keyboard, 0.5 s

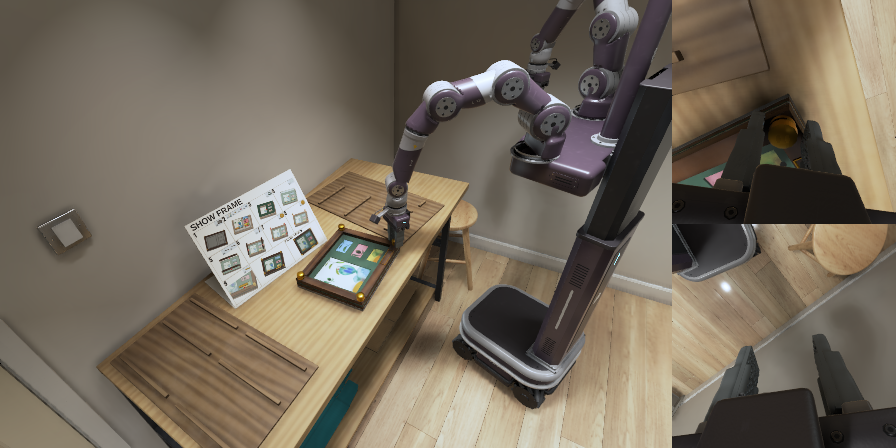R 727 552 1448, -1 100 0, -48 -1 87, 50. L 132 810 963, 0 100 0, 38 0 -92, 35. Base. Camera 870, -6 60 80, 100 9 0

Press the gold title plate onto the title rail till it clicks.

L> a1 r20 w2 q1
